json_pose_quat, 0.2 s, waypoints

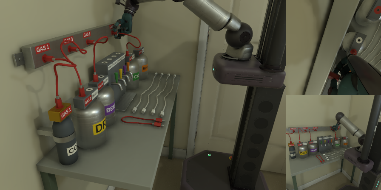R 680 -10 335, 36 85 -39, 0 -42 -91, 1, tips 17 37 104, 18 60 108, 7 45 63, -10 43 56, -22 41 51. Base. Camera 250 1084 508, 22 -88 -41, -97 -24 0
{"arm": {"position": [0.680, -0.010, 0.335], "rotation": [0.530, -0.828, 0.099, -0.154], "gripper": 0.001, "thumb": [0.017, 0.037, 0.104], "index": [0.018, 0.060, 0.108], "middle": [0.007, 0.045, 0.063], "ring": [-0.010, 0.043, 0.056], "little": [-0.022, 0.041, 0.051]}, "base": [0.000, 0.000, 0.000]}

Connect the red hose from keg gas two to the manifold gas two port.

{"arm": {"position": [0.678, -0.012, 0.333], "rotation": [0.530, -0.828, 0.099, -0.153], "gripper": 0.000, "thumb": [0.017, 0.035, 0.104], "ring": [-0.011, 0.043, 0.056]}, "base": [0.000, 0.001, 0.000]}
